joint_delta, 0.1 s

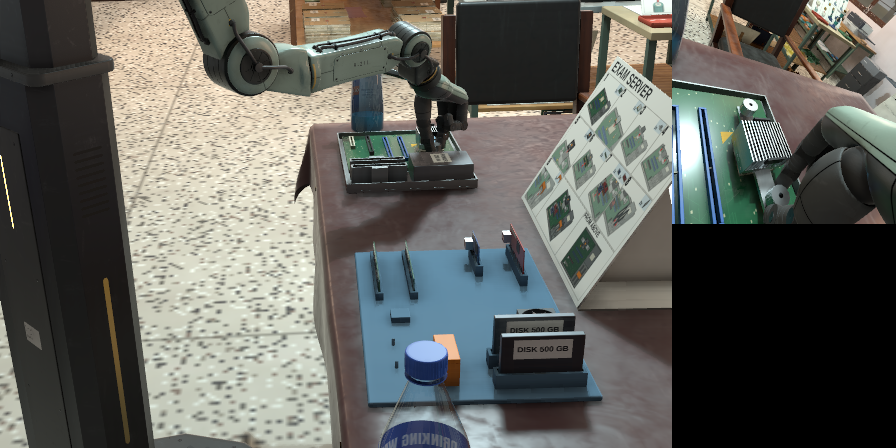R joints 10 16 77 11 -56 -18, 689 -60 817, 3 0 -100, 100 8 3, 7, tips 19 36 148, 21 72 150, 8 53 89, -13 49 79. Torso joints 730. Base. Camera -669 -1157 1398, 64 66 -40, 71 -70 -2

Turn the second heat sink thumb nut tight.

R500500500500500500493t505539484i508463481m500499496r500500496 B500500500
